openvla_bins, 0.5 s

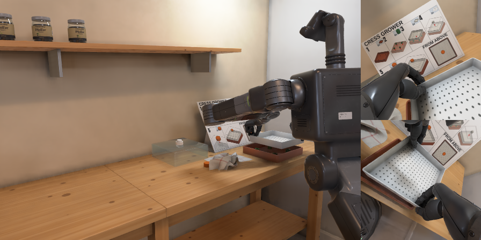R 622 98 1457, 20 98 -6, -56 16 81, 0, tips 15 38 124, 24 52 126, 6 52 124, -10 42 56, -22 41 51. L 401 87 1532, 7 89 45, 59 33 -74, 0, tips 15 -41 124, 23 -54 126, 6 -54 125, -10 -43 56, -22 -42 51. Base. Camera 1156, -2 -98 -18

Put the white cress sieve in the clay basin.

107 137 112 128 128 128 0 128 128 128 128 128 128 128 128 128 128 128 128 128 128 128 107 138 112 128 128 128 0 128 128 128 128 128 128 128 128 128 128 128 128 128 128 128 128 128 128
